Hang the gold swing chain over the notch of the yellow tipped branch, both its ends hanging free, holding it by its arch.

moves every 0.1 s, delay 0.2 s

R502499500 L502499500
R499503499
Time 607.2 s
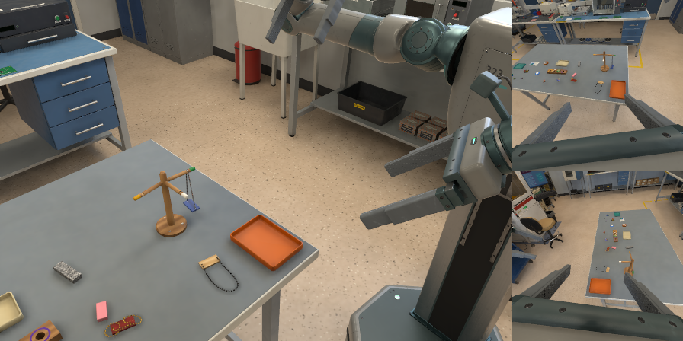C536 R519575470460567438431522569128e529587571 L548603375436568535546498589128e639613308

R494508499
R483519497501501501500
R472532495502501501493
R462543492503502501500
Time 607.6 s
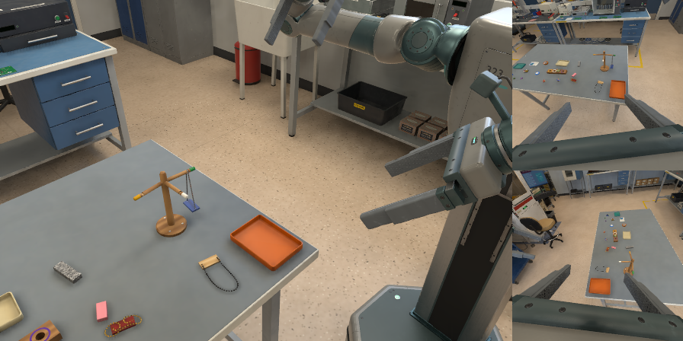C536 R518576470460567438431522569128e529588571 L548603375436568535546498589128e639613308

R456550491503502501491
R453553489503503502500
R453554487503503502491
R455554481503503502500 L502499500
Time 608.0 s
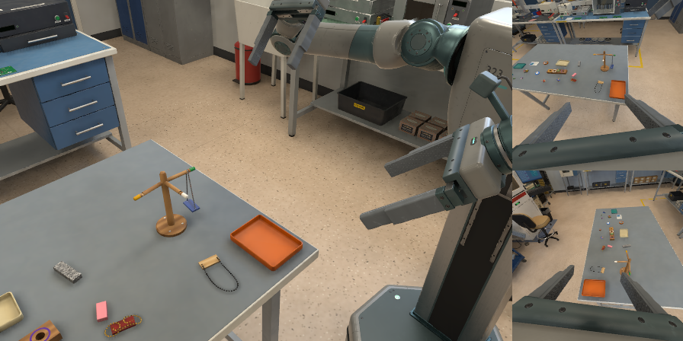C536 R506589467458568440431520570112e526602566 L548603374436568535546498589128e639613308

R457553475503502502491
R459551468503502502500
R461549462503502502491
R463546456503503503500
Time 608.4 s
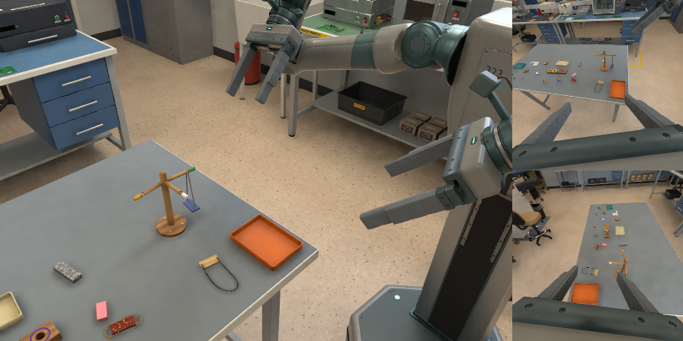C536 R491606461456570443433517572094e526616562 L548603375436568535546498589128e639613308

R466544452502503503490e480523461
R468543449502502503500e479534449
R469542447502502502491
R469542447503502502500
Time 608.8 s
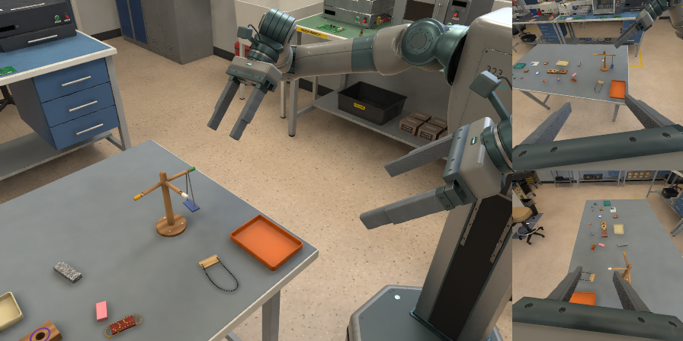C536 R479622447454571447435513575075e522619555 L548603374436568535546498589128e639613308

R469542447503502502491
R469542447503502503500
R469542447502502503491
R469541447502502502500
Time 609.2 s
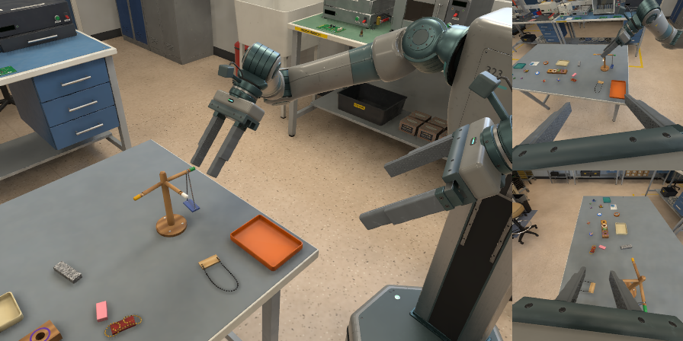C536 R469636431452572450436510576057e517631537 L548603374436568535546498589128e639613308

R469541448502503502500
R469542448503503502500
R469542448
R469542448503502503500
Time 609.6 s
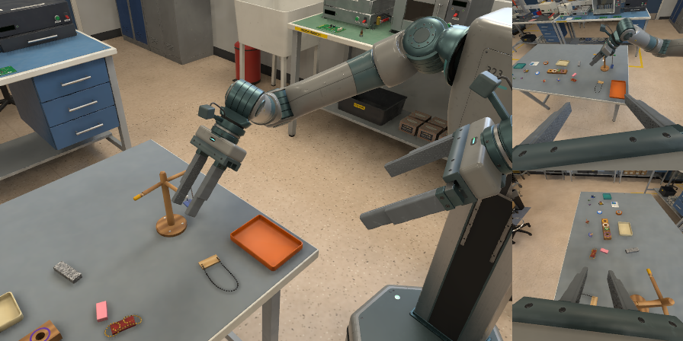C536 R459649414450573453438507578048e515640520 L548603374436568535546498589128e639613308

R468541448502502503497
R467542449502502503500
R467543450502503502500
R466544454502502502500
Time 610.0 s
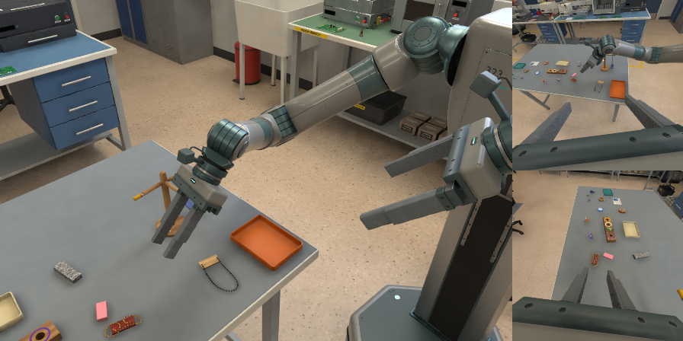C536 R449663398447573457439503579045e515645502 L548603374436568535546498589128e639613308

R465545458502502502500
R466543465
R470539472
R476530481
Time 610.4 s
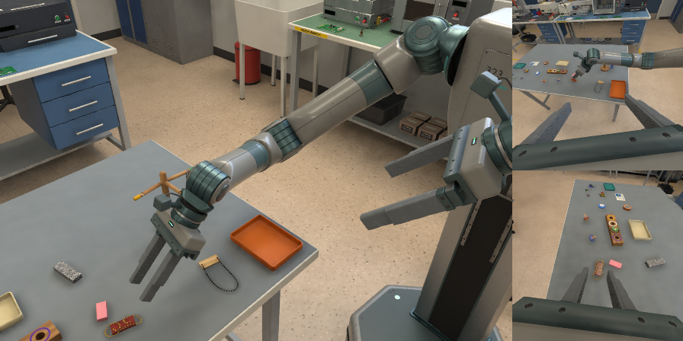C536 R438678383446574460441501581045e516646485 L548603374436568535546498589128e639613308

R483521488
R489512494
hold
hold
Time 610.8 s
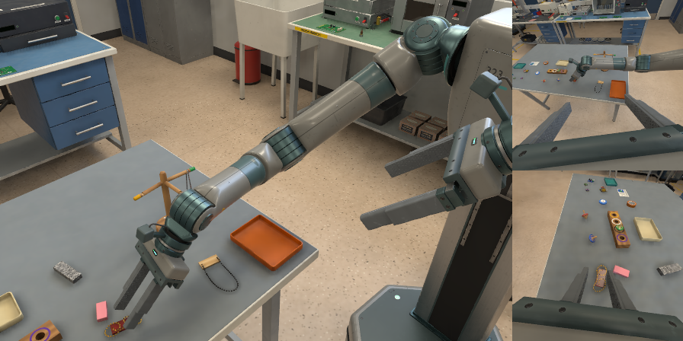C536 R431689376445574460441500581045e517645474 L548603374436568535546498589128e639613308

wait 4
R501498501
R502497501
hold
hold
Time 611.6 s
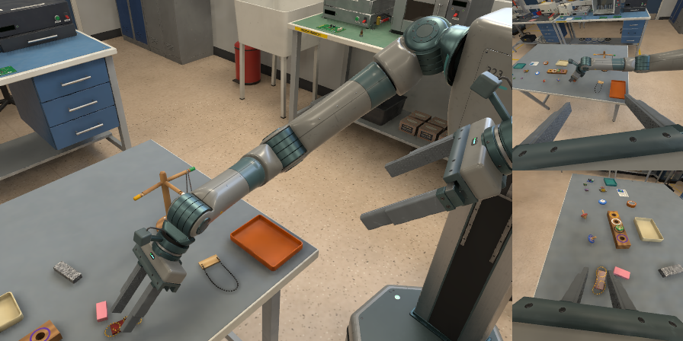C536 R430689376445573460441500581045e518645472 L548603374436568535546498589128e639613308

hold
R501499500500500500497
R500501500500500500496
R499503500500500500497
R499504500
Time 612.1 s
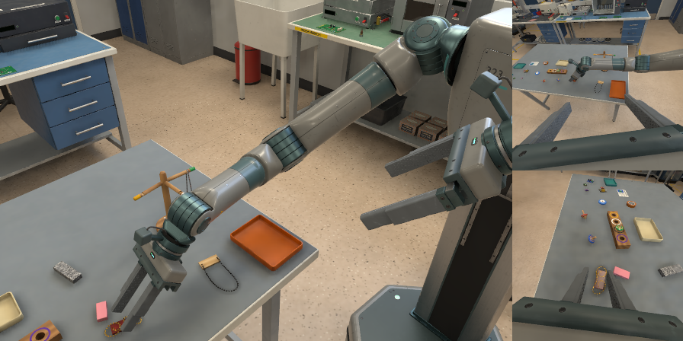C536 R430689376445573460441500581042e518645472 L548603374436568535546498589128e639613308

R499505499500500500497
R499505499
R499506499499500500497
R499506500
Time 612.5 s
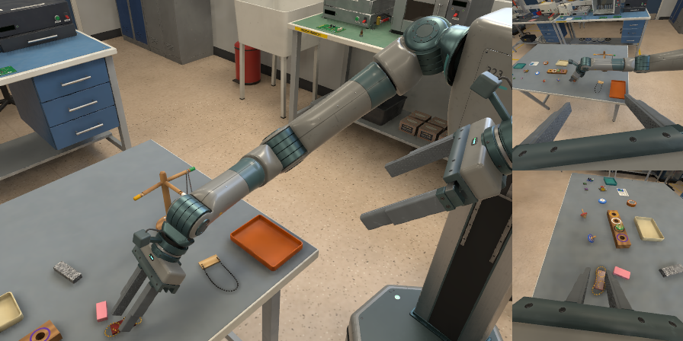C536 R429691376445573460441500581036e518645471 L548603374436568535546498589128e639613308

R499506500499500500497
R499505499
R499505499500500500497
R500504500
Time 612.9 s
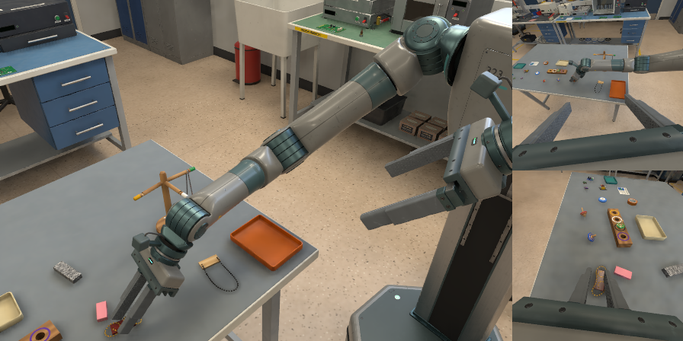C536 R429693375445573460441500581030e518645471 L548603374436568535546498589128e639613308

R500503500500500500497
R501503501
R501503501500500500497
R501505501
